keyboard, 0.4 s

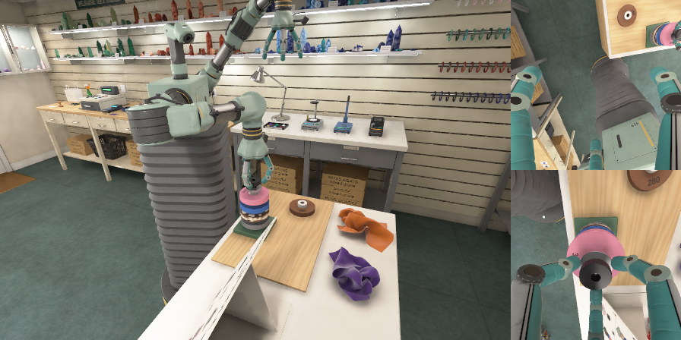R -18 402 745, -1 100 0, 56 1 -83, 46, tips 0 -31 147, 26 16 147, -27 16 147. L 104 47 1089, 0 100 0, -8 0 -100, 142, tips 0 82 147, 71 -41 147, -71 -41 147. Base. Camera 604, -1 44 90, 100 3 0

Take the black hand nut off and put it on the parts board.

R> a1 f1 e50 z4 middle 0 -1 0
